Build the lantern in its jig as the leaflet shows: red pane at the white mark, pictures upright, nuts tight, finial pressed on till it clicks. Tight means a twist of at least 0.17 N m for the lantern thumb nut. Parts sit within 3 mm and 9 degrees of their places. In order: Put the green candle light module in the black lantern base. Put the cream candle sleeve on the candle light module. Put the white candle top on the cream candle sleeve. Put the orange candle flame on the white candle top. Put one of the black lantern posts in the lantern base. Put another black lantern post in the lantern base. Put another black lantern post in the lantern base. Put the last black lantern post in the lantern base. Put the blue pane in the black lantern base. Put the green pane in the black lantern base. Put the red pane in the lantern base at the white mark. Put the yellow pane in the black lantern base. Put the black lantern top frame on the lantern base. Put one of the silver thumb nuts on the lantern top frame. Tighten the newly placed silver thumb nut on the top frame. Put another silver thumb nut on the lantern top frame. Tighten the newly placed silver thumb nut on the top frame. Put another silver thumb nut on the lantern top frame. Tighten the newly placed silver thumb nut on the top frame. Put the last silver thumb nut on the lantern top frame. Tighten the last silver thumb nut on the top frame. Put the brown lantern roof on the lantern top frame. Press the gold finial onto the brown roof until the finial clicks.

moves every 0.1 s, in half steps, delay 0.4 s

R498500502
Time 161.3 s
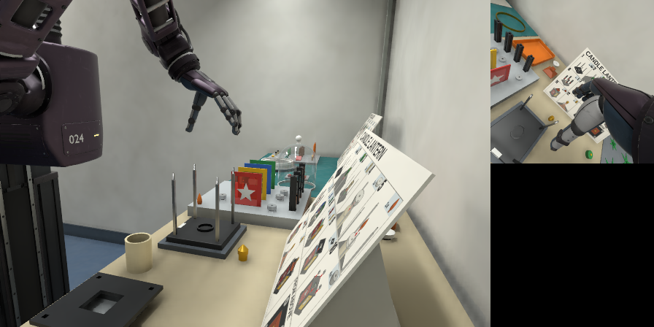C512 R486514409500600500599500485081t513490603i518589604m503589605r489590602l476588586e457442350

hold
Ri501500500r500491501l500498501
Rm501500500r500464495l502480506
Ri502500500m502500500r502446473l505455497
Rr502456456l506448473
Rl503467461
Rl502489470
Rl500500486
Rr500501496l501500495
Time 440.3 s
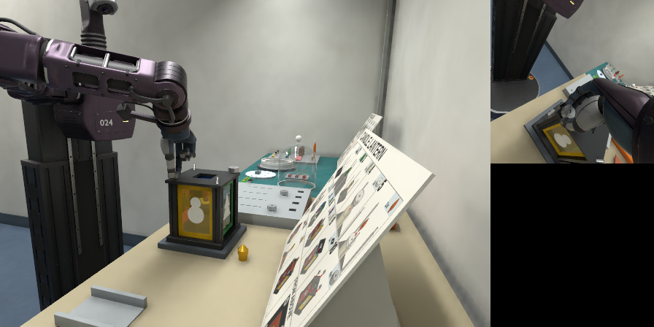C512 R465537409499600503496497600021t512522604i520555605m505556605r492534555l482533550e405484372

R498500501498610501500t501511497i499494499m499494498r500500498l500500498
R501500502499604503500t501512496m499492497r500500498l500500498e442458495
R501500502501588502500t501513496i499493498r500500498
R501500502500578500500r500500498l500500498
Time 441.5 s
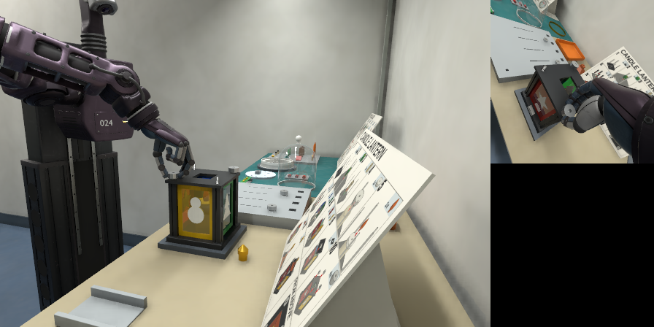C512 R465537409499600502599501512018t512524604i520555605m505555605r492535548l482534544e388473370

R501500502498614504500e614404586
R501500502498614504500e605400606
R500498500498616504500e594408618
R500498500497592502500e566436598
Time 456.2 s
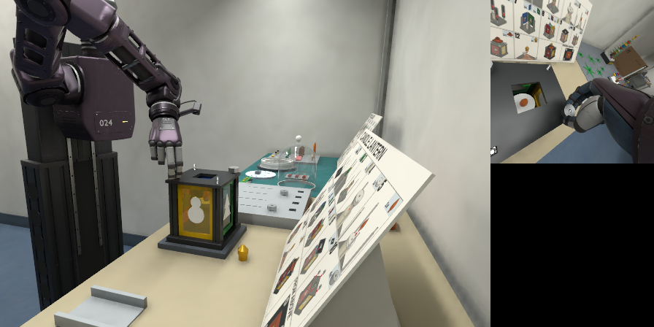C512 R465538410500600503519503402016t510525604i520554605m506554605r492536547l482535543e421456390

hold
Rt507516495i499493498m499492497
Rt499500500i500499500m500499500
Rt500498500i500502500m500502500
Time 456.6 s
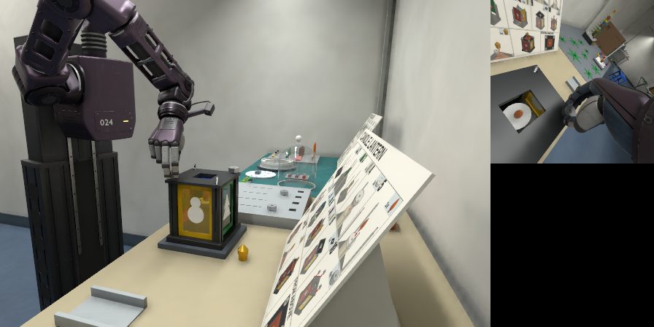C512 R465538410500600502497502400016t510525604i520554605m506555605r492536547l482535543e427451399

Rt500496500i499504500m500504500
Rt502493500i500507500m500507500r500500501l500500501
Rt503493500i499508500r500497503l500500503
Rt503496500i500503500m500501500r500498505l500499503
Rt502500500r500499503l500499503
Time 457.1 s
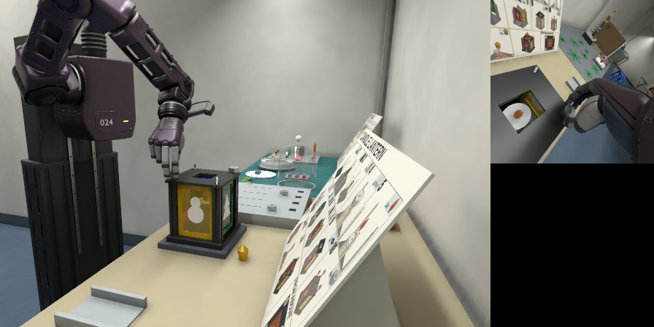C512 R465537410499600502497502400019t508523604i521555605m506556605r492536547l482535543e426451398

Ri500498500r500500502l500499502
Rr500501503
Rl500500501
Rr500501503l500500501
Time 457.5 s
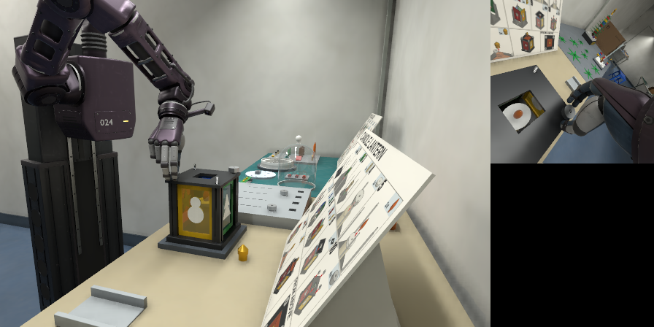C512 R465537410499600502496502400033t511517604i520562605m506562605r492534550l482535545e426451398

Rr500500502l500500501
hold
Rt501500500r500499501l501499502
R500500500
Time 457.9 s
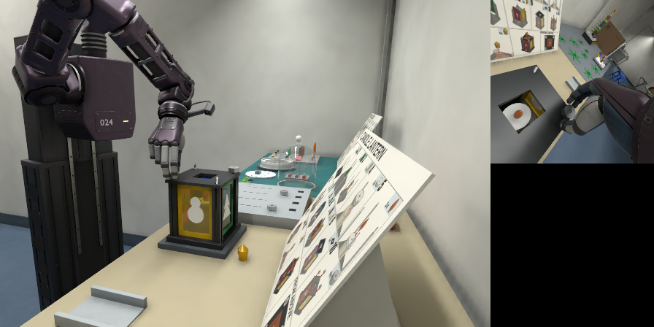C512 R465537410499600502496502400030t512518604i520561605m506560605r492535554l481534547e426451398

hold
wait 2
R499498503500494500500i500501500e499494506
R501498502500484500500t500507499i500497500m500497499r500500499e495482510
R501498502499448498500t500501500i500501500m499500500r500500499e477476501
